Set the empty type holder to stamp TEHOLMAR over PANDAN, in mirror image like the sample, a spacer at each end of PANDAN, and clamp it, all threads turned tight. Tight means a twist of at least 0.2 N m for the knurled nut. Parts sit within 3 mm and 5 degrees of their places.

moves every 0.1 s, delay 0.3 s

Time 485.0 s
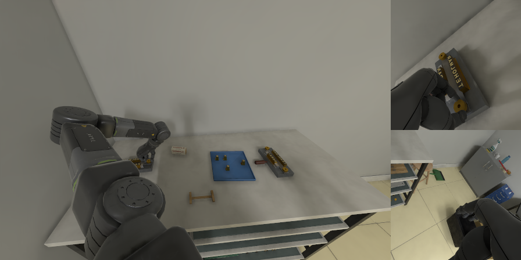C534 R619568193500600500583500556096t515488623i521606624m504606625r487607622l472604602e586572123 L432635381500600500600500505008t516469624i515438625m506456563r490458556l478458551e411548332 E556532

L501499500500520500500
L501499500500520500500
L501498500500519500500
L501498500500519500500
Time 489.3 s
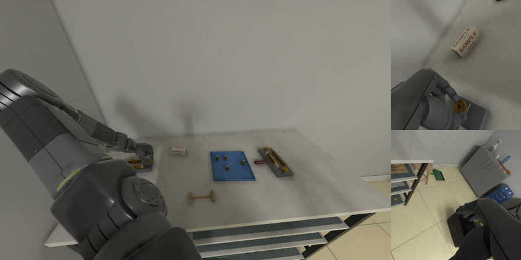C534 R619568193500600500583500556096t515488623i521606624m504606625r487607622l472604602e586573123 L432635381500600500445500416008t516470624i515438625m506456563r490458556l478458551e410524318 E556532

hold
L501498500500503500500
L501498500500506500500
L500498501500511500500e510496510
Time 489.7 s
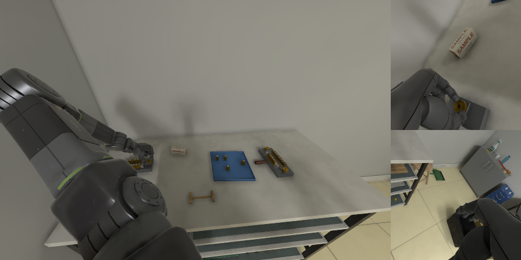C534 R619568193500600500583500556096t515488623i521606624m504606625r487607622l472604602e586573123 L432635381500600500445500417008t516469624i515438625m506455563r490457556l478458551e410524318 E556532

L500498501500514500500
L501498500500517500500e514497515
L501498500500518500500
L500498500500517500500e514499516
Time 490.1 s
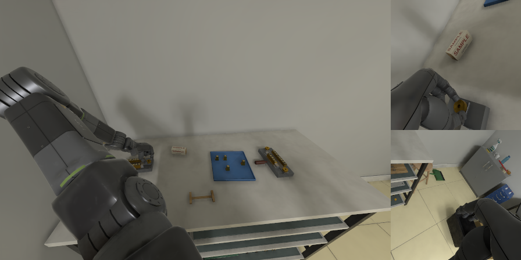C534 R619568193500600500583500556096t515488623i521606624m504606625r487607622l472604602e586572123 L432635381501600500434500425008t515469624i515438625m506455563r490457556l478458551e413523322 E556532

L500498501500517500500
L500498501500517501500e515500517
L500497501500517500500e514501515
L500498500500511500500
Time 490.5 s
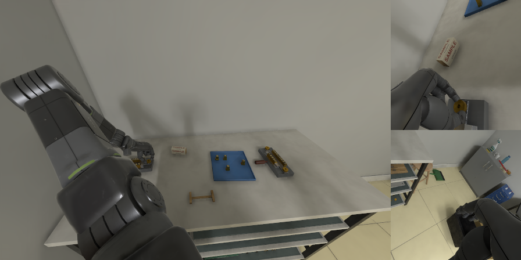C534 R619568193501600500583499556096t515488623i521606624m504606625r487607622l472604602e586572123 L432635381501600500419500442008t515469624i515438625m506455563r490457556l478458551e417523327 E556532

hold
hold
L500497501500503500500
L500498501500506501500e507500506
